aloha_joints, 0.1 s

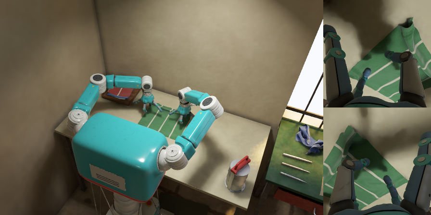R joints 106 39 -109 83 -67 63 55, 523 -143 53, -1 -1 -100, -100 -1 1, 46, tips 0 -30 123, 96 0 108, 0 30 123, -93 0 112. L joints 87 36 -77 81 -90 84 63, 518 107 52, -1 -1 -100, 100 1 -1, 47, tips 0 30 123, 95 0 110, 0 -30 123, -96 0 108. Torso joints 334. Base. Camera -716 -554 1460, 64 29 -71, 41 -91 0
[1.519, 0.626, -1.350, 1.418, -1.568, 1.463, 1.105, 0.37, 0.000, 0.030, 0.123, 0.095, 0.000, 0.110, 0.000, -0.030, 0.123, -0.096, 0.000, 0.108, 1.853, 0.684, -1.906, 1.453, -1.173, 1.107, 0.960, 0.37, 0.000, -0.030, 0.123, 0.096, 0.000, 0.108, 0.000, 0.030, 0.123, -0.093, 0.000, 0.112, 0.334, 0.000, 0.000, 0.000]

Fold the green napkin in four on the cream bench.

[1.498, 0.608, -1.363, 1.398, -1.588, 1.439, 1.097, 0.37, 0.000, 0.030, 0.123, 0.097, 0.000, 0.108, 0.000, -0.030, 0.123, -0.096, 0.000, 0.109, 1.824, 0.666, -1.913, 1.431, -1.190, 1.085, 0.956, 0.36, 0.000, -0.030, 0.123, 0.095, 0.000, 0.109, 0.000, 0.030, 0.123, -0.095, 0.000, 0.109, 0.334, 0.000, 0.000, 0.000]
